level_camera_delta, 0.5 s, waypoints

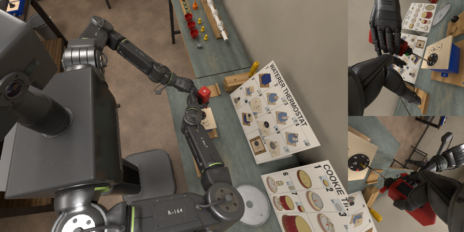R 91 714 395, 74 38 56, -66 23 71, 36, tips 20 12 104, 18 62 107, 4 59 107, -10 56 102, -24 83 88. L 39 772 462, 43 89 15, -82 32 47, 81, tips 13 11 103, 20 -89 104, 5 -89 105, -8 -34 56, -18 -33 50. Base. Camera 953, -5 92 40, 100 6 0

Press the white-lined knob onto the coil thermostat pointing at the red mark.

R498496498500484500485t498525494i499488498m500491498r499496499l500500500 L499500500500500500500i500500500m500500500r500500500l500500500 B500500500
